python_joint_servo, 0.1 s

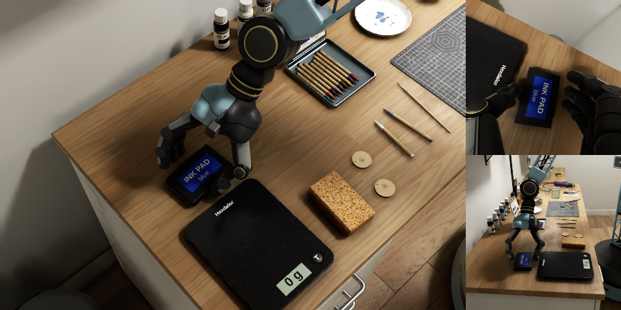R joints 14 72 20 66 21 22 -5, 1012 46 46, 43 37 -82, 85 -46 24, 78, tips 0 -52 176, 30 49 178, 0 49 178, -30 49 178. Torso joints 559. Camera 910 557 895, 4 -54 -84, -100 -6 0
arm.servo_j([0.248, 1.258, 0.344, 1.147, 0.370, 0.392, -0.091])
arm.gripper.move(0.078)
arm.move_thumb(0.000, -0.052, 0.176)
arm.move_index(0.030, 0.049, 0.178)
arm.move_middle(0.000, 0.049, 0.178)
arm.move_ring(-0.030, 0.049, 0.178)
torso.move(0.559)

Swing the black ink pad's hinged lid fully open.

arm.servo_j([0.248, 1.267, 0.340, 1.123, 0.368, 0.405, -0.090])
arm.move_thumb(0.000, -0.053, 0.176)
arm.move_index(0.030, 0.050, 0.178)
arm.move_middle(0.000, 0.051, 0.178)
arm.move_ring(-0.030, 0.051, 0.178)
